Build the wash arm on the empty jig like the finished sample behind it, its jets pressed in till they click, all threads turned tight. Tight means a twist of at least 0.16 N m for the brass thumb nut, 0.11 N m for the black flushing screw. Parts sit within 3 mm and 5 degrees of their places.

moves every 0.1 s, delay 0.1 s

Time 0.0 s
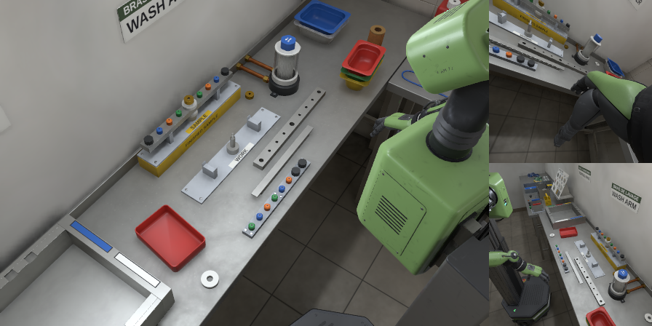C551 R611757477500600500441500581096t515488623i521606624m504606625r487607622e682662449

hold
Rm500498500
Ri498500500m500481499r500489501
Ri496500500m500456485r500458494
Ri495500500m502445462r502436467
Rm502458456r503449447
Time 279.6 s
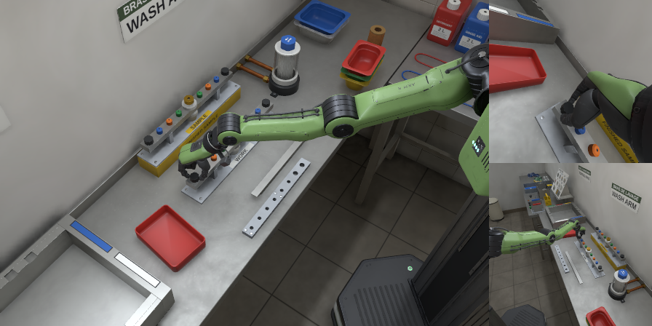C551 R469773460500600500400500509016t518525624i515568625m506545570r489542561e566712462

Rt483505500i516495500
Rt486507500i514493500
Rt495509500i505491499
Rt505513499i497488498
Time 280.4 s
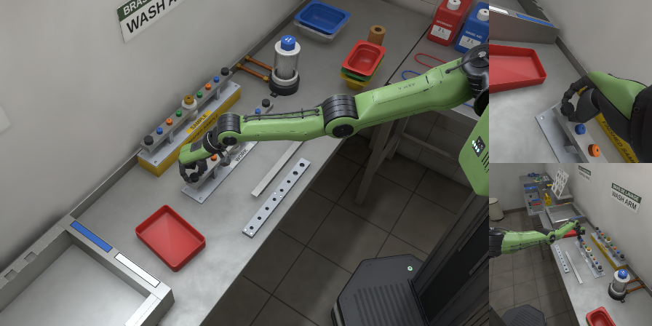C551 R469773460500600500400500509003t503534624i530559625m506545570r489542561e566712462

Rt512511497
Rt513512496i493488495
Rt513514495i493488494
Rt513515495
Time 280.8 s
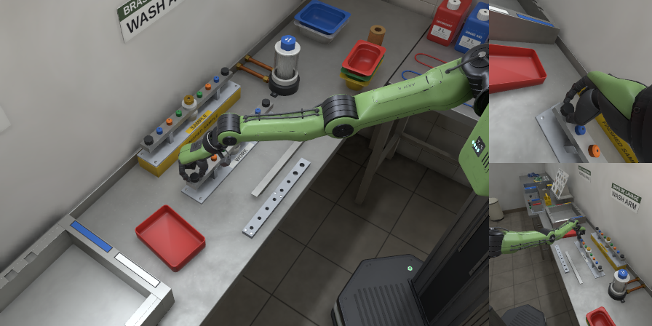C551 R469773460500600500400500509008t507530625i525561625m506545570r489542561e566712462

Ri495486495
Rt511517495
Rt508500500i496501500
Rt508497500i497504500
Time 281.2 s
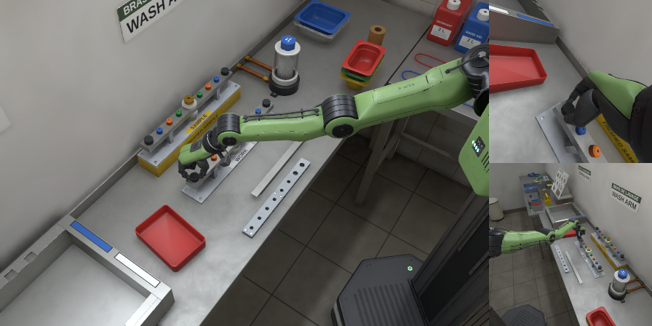C551 R469773459500600500400500509011t511528624i518564625m506545570r489542561e566712461

Rt507496500i497505500
Rt500497500i501503500
Rt491499500i508501500
Rt485503500i515497500
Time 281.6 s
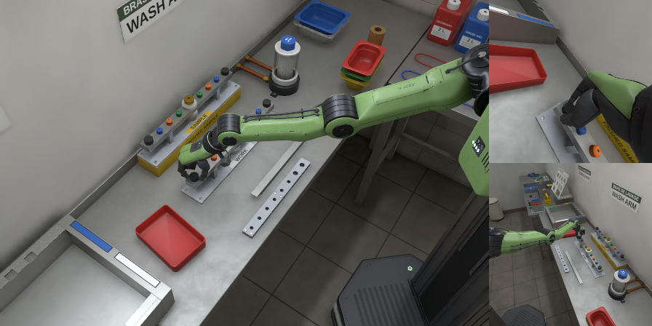C551 R469773459500600500400500509017t518524624i515569625m506545570r489542561e566712461

Rt484507500i515493500
Rt491509499i509492499
Rt501512499i500489498
Rt509514498i493486496
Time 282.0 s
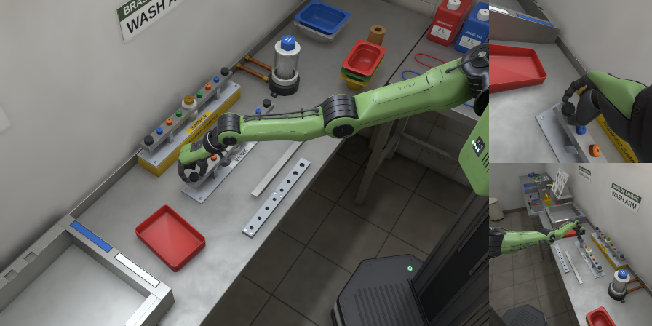C551 R469773460500600500400500509009t500530624i532563625m506545570r489542561e566712462

Rt511514498i492485496
Rt512510499i493489497
Rt513509498i493489496
Rt513510497i492489495
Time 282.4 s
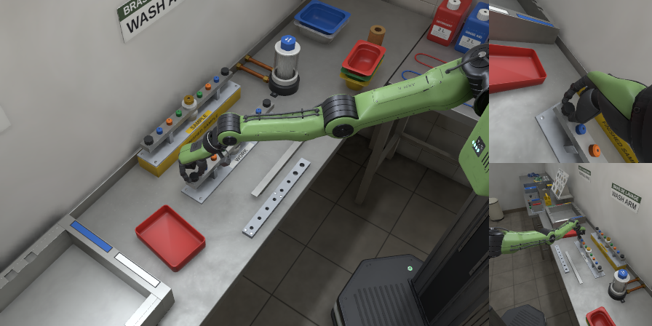C551 R469773460500600500400500509003t503533624i529559625m506545570r489542561e566712462

Rt514511497
Rt516511497i493489495
Rt517512496i493489495
Rt518513496
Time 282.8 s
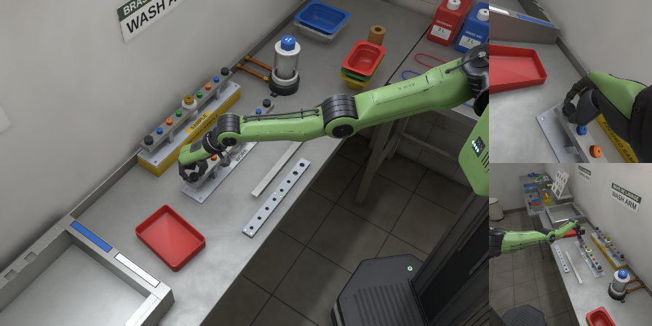C551 R469774459500600500400500508006t503532623i524561625m506545570r489542561e566712461

Ri495487495
hold
Rt514510498i498491497
Rt515501500i498501500
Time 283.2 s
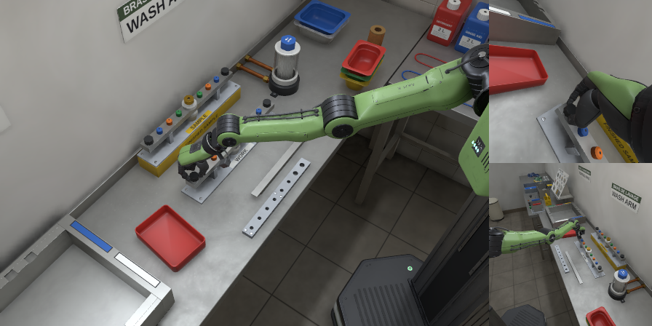C551 R469774458500600500400500508009t503529623i518562625m506545570r489542561e565711461

Rt515495501i497507501
hold
R501500505i498504500
R500500502t500498500i500502499
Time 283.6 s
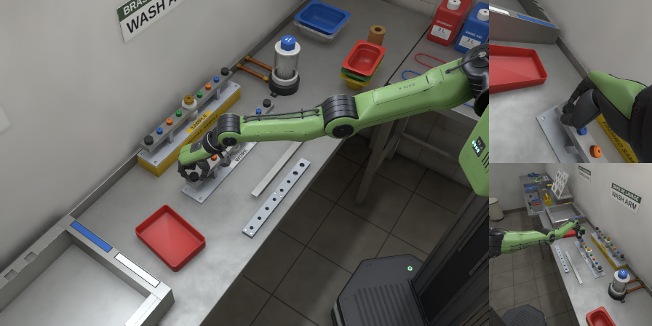C551 R469773459500600500400500509017t518525624i515568626m506545570r489542561e566712461

R500500500t499499500
Rt500501500i500500501
Rt499500500i500500501m500500502r500499502
Rt497500500m500499504r501499504
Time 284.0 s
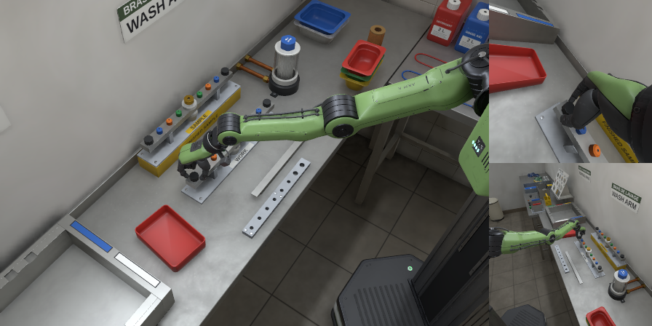C551 R469773460500600500400500509018t518524624i515570626m506545570r489542562e566712462

Rr501499504
Rt498503500i500493499m500499503
hold
Rt500504501i500498500
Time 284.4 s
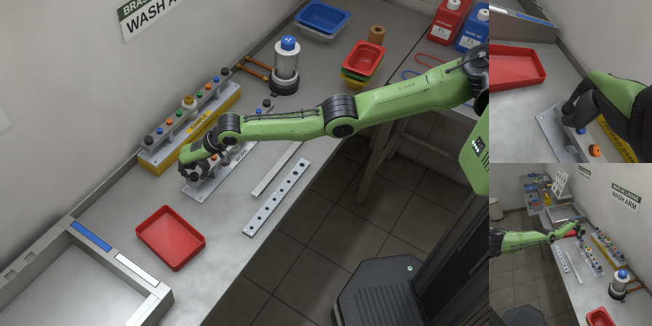C551 R469773460500600500400500509015t515525624i515567626m507543574r490540566e566712462

Rt500502500i500498500
Rt501509498i502490497m500500498r500500498
Rt502516495i503482494m500500497r500500497
R500500500499501500500t501518494i503481493m500500497
R500500500497505500500t501519494i502481494m500500497r500500497
R500500501495508501500m500500497r500500497
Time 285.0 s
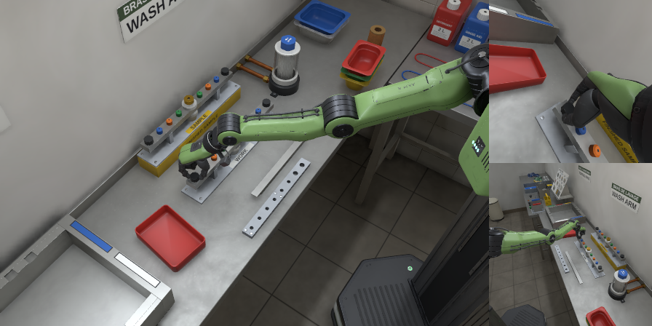C551 R469774460500600499401500510011t515527624i516564625m507543571r490540563e566712462

R500500501494509501500i503481494m500500497
R501500501493510501500t503519495m500500497r500500497
R501500501493510501500
R501500501494509502500t505519495m500500497r500501497
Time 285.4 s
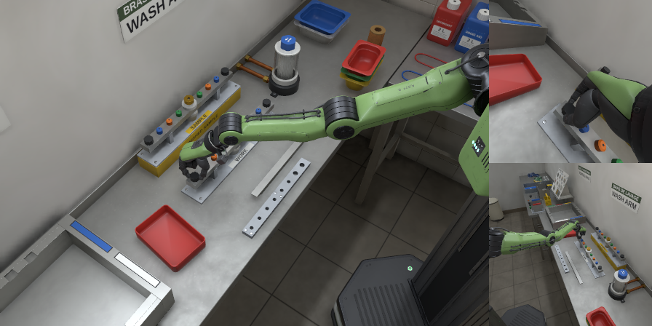C551 R469774460497599489403500524011t512527624i515564625m507543568r490540559e567714462

R501500502494509502500
R501500502493510502500t508519495m500500497
R501500502493510502500m500501498r500501499
R502500502494509503500
